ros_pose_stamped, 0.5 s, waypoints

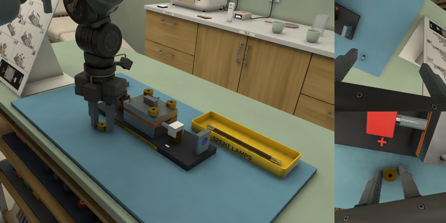R 526 -134 879, 0 0 -100, 13 -99 0, 32. L 626 70 1098, 0 0 -100, 0 100 0, 110. Camera 50 -554 1258, 78 40 -48, 49 -87 7
right_pose: {position: {x: 0.5258, y: -0.1336, z: 0.8786}, orientation: {x: 0.998, y: 0.066, z: -0.002, w: 0.000}}
right_gripper: {position: 0.0317}
left_pose: {position: {x: 0.6262, y: 0.0697, z: 1.0979}, orientation: {x: 0.000, y: 1.000, z: 0.000, w: 0.000}}
left_gripper: {position: 0.1100}

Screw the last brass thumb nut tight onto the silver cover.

right_pose: {position: {x: 0.5260, y: -0.1337, z: 0.8881}, orientation: {x: 0.992, y: 0.122, z: 0.000, w: -0.001}}
right_gripper: {position: 0.0172}
left_pose: {position: {x: 0.6262, y: 0.0695, z: 1.0978}, orientation: {x: 0.000, y: 1.000, z: 0.000, w: 0.001}}
